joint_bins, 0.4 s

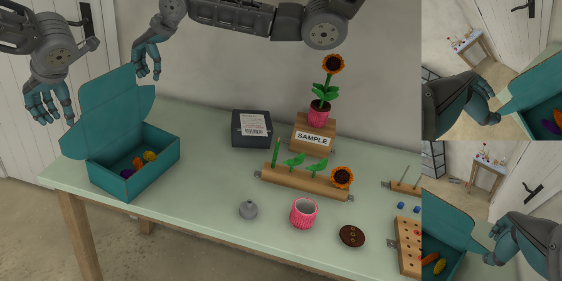R joints 20 5 -54 87 13 -66 24, 430 95 998, -17 0 -99, 83 54 -14, 39, tips 15 20 124, 21 74 126, 4 74 125, -12 75 122. L joints -11 79 -49 131 1 -62 115, 273 338 1005, -7 -14 -99, -82 -56 13, 40, tips 15 -19 125, 21 -74 126, 4 -74 125, -13 -75 121. Torso joints 630. Base. Camera -440 314 1452, 71 -35 -61, -40 -91 5

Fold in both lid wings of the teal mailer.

127 123 126 113 127 135 127 60 128 132 128 128 122 128 128 123 128 128 123 128 129 112 125 111 127 135 120 53 128 122 128 128 136 128 128 133 128 128 133 128 128 128 128 128
